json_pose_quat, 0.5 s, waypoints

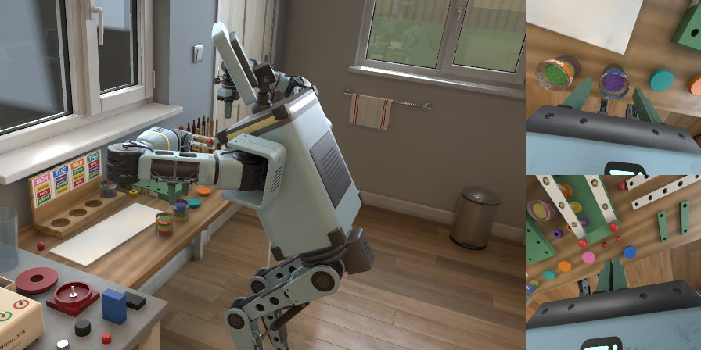R 438 -390 255, 0 0 -100, -17 -99 0, 3. L 373 118 92, 0 -1 -100, 1 -100 1, 73. Base. Camera -396 1418 832, 31 -87 -39, -92 -37 9
{"right": {"position": [0.438, -0.390, 0.255], "rotation": [0.001, -0.996, 0.087, -0.001], "gripper": 0.003}, "left": {"position": [0.373, 0.118, 0.092], "rotation": [0.005, 1.000, 0.003, 0.000], "gripper": 0.073}, "base": [0.000, 0.000, 0.000]}

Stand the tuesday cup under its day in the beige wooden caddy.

{"right": {"rotation": [0.000, -0.996, 0.090, -0.002], "gripper": 0.006}, "left": {"position": [0.368, 0.115, 0.057], "rotation": [0.004, 1.000, 0.003, -0.001]}}
